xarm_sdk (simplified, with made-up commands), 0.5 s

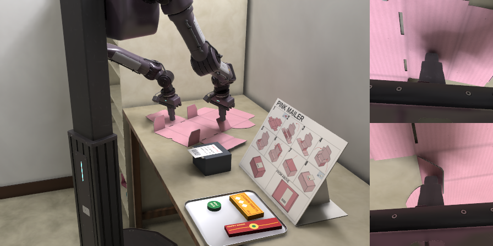R 527 -92 60, 21 9 -97, 1 100 10, 0. L 441 153 17, 18 0 -98, 0 100 0, 0. Base. Camera -938 -1311 827, 65 65 -38, 71 -71 0
right.set_servo_cartesian([526.7, -92.4, 59.5, 174.3, 11.7, 178.1])
right.set_gripper_position(0)
left.set_servo_cartesian([441.4, 153.0, 16.6, -179.8, 10.3, -179.8])
left.set_gripper_position(0)
base.move(0.0, 0.0, 0.0)

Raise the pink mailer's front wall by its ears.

right.set_servo_cartesian([508.9, -113.8, 102.1, 180.5, 11.1, 186.9])
right.set_gripper_position(309)
left.set_servo_cartesian([422.3, 149.6, 101.5, -180.6, 9.3, -189.1])
left.set_gripper_position(365)
